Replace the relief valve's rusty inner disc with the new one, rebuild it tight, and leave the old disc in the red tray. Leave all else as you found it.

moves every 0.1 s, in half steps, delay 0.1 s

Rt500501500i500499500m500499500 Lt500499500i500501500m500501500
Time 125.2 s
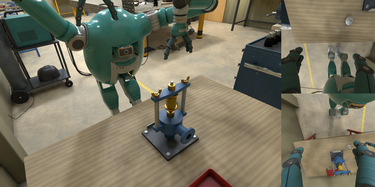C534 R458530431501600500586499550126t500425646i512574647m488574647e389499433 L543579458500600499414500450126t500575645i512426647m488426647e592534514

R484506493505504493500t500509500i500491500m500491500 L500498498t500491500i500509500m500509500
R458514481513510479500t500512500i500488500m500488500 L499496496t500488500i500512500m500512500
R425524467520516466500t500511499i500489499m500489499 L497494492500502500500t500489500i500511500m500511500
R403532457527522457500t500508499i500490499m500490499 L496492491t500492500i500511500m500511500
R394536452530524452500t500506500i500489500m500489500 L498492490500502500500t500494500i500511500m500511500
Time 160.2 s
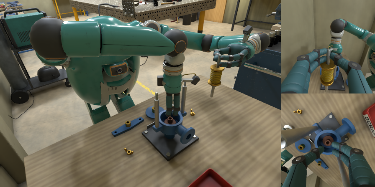C534 R523597370499600501500501400019t500481646i512517646m488518647e451525350 L564557384418500443443500582005t500512645i512490646m488490647e589580485

hold
hold
hold
R501518504
R501538506500498498500t500504500i500496500m500495500
R499546506t500505500i500495500
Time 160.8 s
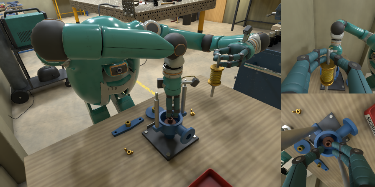C534 R523601371500600500500500400018t500482646i512517647m488517647e452527350 L564557384418500443443500582005t500512645i512490646m488490647e589580485

R498538502t500505500i500495500m500494500
R500522500t500505500i500495500m500494500
Rt500501500i500499500m500499500
Rt500504498i500498499m500497498
Rt500508496i500496498m500494497
Rt500510496i500494498m500493497
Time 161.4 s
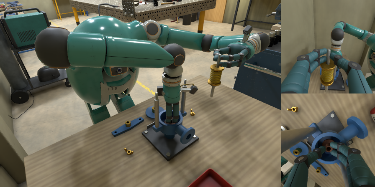C534 R523606371501600500501500400010t500485646i512513647m488513647e453530349 L564557384418500443443500582005t500512645i512490646m488490647e589580485

hold
Rt500508497
Ri500495498
hold
hold
R500470500e499478508
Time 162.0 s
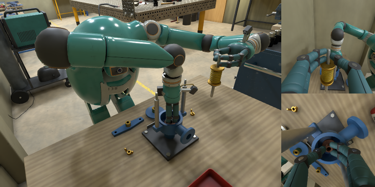C534 R523606371501600500501500400009t500487645i512512646m488513647e453530349 L564557384418500443443500582005t500512645i512490646m488490647e589580485

R500438500
R502414498
R506414491
R529436458
R551466424
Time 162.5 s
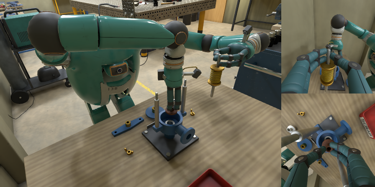C534 R524589369501600500501500400009t500487645i512512646m488513647e451523351 L564557384418500443443500582005t500512645i512490646m488490647e589580485

R559494402498502500500
R556506392495508497500
R536522386492522487500e512526500
R515534381486536478500
R500542378483542473500
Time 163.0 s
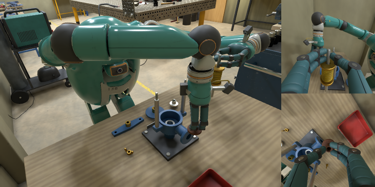C534 R537590342506600497490497401009t500487645i512512646m488513647e460529354 L564557384418500443443500582005t500512645i512490646m488490647e589580485

R496548381485542472500
R496554387485542472500
R497558397485540476500
R498558431489526484500
R498554466495512493500
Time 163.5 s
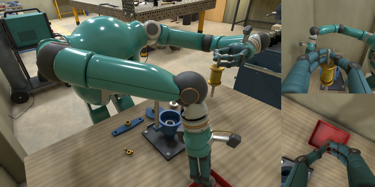C534 R537604311523595478453492412009t500487645i512512646m488513647e452537346 L564557384418500443443500582005t500512645i512490646m488490647e589580485

R500532490
hold
R500498500
hold
R498504500
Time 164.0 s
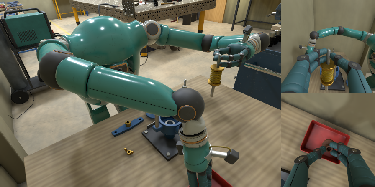C534 R537609309524594476450491414009t500487645i512512646m488513647e452542345 L564557384418500443443500582005t500512645i512490646m488490647e589580485

R495522505
R493542505
R494552503
R498548502t500506498i500496499m500495498
R500530502t500502499i500499499m500498499
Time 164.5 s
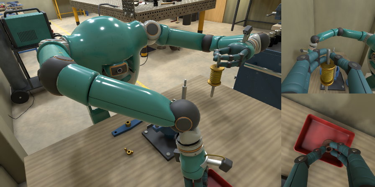C534 R536620309524594476450491414009t500486645i512512646m488513647e452547344 L564557384418500443443500582005t500512645i512490646m488490647e589580485

Rt500499500i500501500m500501500
Rt500498500i500502500m500502500
Rt500497500i500503500m500503500
Rt500496500i500504500m500504500
Rt500493500i500508500m500508500
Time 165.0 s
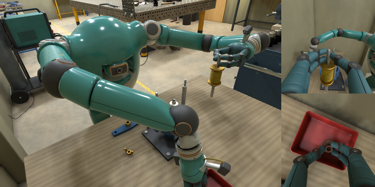C534 R536621309524594476450491414015t500483646i512515647m488516647e452547344 L564557384418500443443500582005t500512645i512490646m488490647e589580485

Rt500494500
Rm500504500
hold
Rt500499500
hold
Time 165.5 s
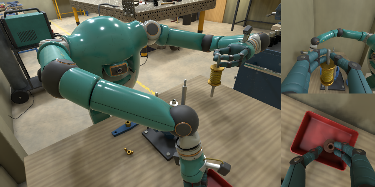C534 R536621309524594476450491414029t500477646i512523647m488522647e452547344 L564557384418500443443500582005t500512645i512490646m488490647e589580485

R500476500
R500446502t500502500i500497500m500498500
R502418520503492504500t500503499i500498499m500497499e493450507
R502410544506482509500t500507498i500496499m500495499
R507414572509472517500t500501500i500499500m500499500
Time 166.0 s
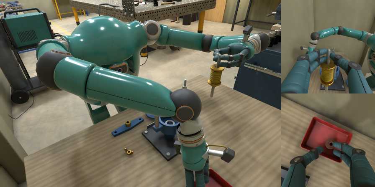C534 R536608312524595478454491412025t500479645i512521646m488520646e451541345 L564557384418500443443500582005t500512645i512490646m488490647e589580485

R508428590512466522500t500503500i500497500m500498500
R510434600513462524500t500498501i500500501m500501501
R509436602513462524500m500501500
R501442604513462524500m500501500
R491450605512466522500
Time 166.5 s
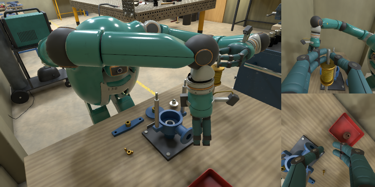C534 R537588341507600495490496401023t500480645i512520647m488520646e459530353 L564557384418500443443500582005t500512645i512490646m488490647e589580485

R470466605509478515500
R450482605505490505500e460456493
R435492601
R431498600
R431502598
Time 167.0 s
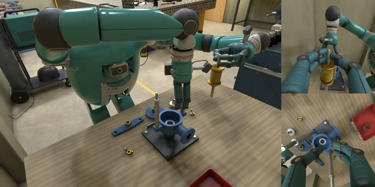C534 R526583366501600499501499400023t500479645i512520647m488520646e453521353 L564557384417500443443500583005t500512645i512490646m488490647e589580485

R431502600
R446508603e488472510
R467520608e516476523
R505536603
R541550590
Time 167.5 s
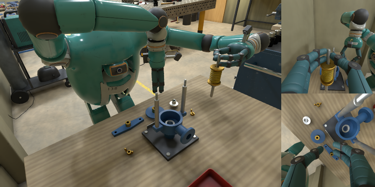C534 R513586393501600499501499400023t500479645i512520647m488520646e448514355 L564557384418500443443500582005t500512645i512490646m488490647e589580485

R566558582
R573558576e590530561
R570564571
R562570564
R542570543
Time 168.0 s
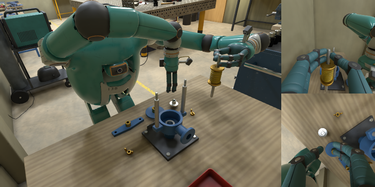C534 R531604416500600499501499400023t500479645i512520647m488520646e475524372 L564557384417500443443500583005t500512645i512490646m488490647e589580485

R520562519
R505538505
R500514502
hold
hold
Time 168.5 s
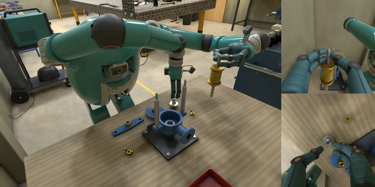C534 R534613419501600500501500400023t500479645i512520647m488520646e479529375 L564557384418500443443500582005t500512645i512490646m488490647e589580485

R502518498
R502538498t500504500i500495500m500496500
R502544500t500505500i500494500m500495500
R500536502t500505500i500494500m500495500
R500522502t500505500i500494500m500495500
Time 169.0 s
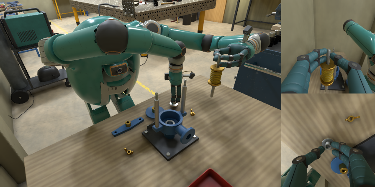C534 R534621419501600500501500400014t500484645i512515647m488516647e481534375 L564557384418500443443500582005t500512645i512490646m488490647e589580485

R500508500t500501500i500494500m500495500
Rt500499500i500499499m500495500
Rt500503499i500498499m500499500
Rt500508497i500496498m500498498
Rt500510496i500494498m500497498
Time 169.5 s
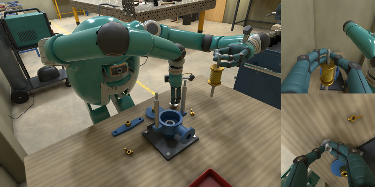C534 R535622419501600500501500400011t500484646i512512647m488512647e481535375 L564557384418500443443500582005t500512645i512490646m488490647e589580485

Rt500507497i500495498
Rt500506498
hold
hold
R498470498
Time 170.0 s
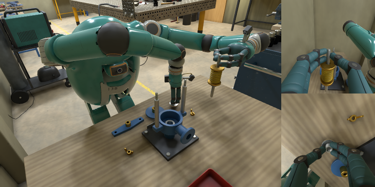C534 R534622419501600500501500400009t500486645i512512647m488513646e481535375 L564557384418500443443500582005t500512645i512490646m488490647e589580485

R493440493e482462493
R475422472e463448474
R454418449500500502500i500495498m500495498e443444456
R439418434t500507498i500494498m500494498e426448442
R434426429t500508497i500493498m500493498e416452442
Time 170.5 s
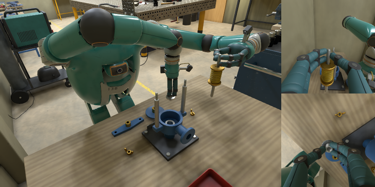C534 R528605411501600500501500400009t500486645i512512647m488513646e473525369 L564557384418500443443500582005t500512645i512490646m488490647e589580485

R432432427e411460445
R437432422e409468449
R461444411e425484459
R492458400e448500469
R528480395e482518479
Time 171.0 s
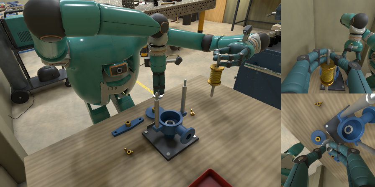C534 R514587386500600500501500400009t500486645i512511647m488513647e447516353 L564557384418500443443500582005t500512645i512490646m488490647e589580485

R551502401e514530489
R546534431e525536493
R528560462e525540493
R512566486e517534493
R503556495e511526494
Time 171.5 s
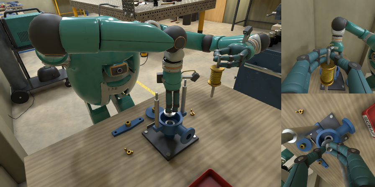C534 R523597370500600500501500400009t500486645i512511647m488513647e452525350 L564557384418500443443500582005t500512645i512490646m488490647e589580485

R500534500e508512499
hold
hold
hold
hold
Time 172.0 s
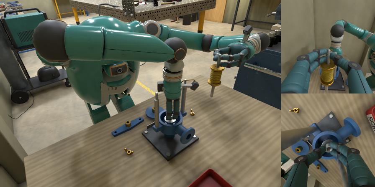C534 R523601370500600500501500400009t500486645i512511647m488513647e452526350 L564557384418500443443500582005t500512645i512490646m488490647e589580485

R500502502
R501506504
R501508504
R500510502
R500510500
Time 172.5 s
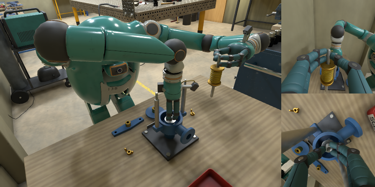C534 R523603371500600500501500400009t500486645i512511647m488513647e453527350 L564557384418500443443500582005t500512645i512490646m488490647e589580485

R498512500
R498510500
R500510500
R500510500
R500510500
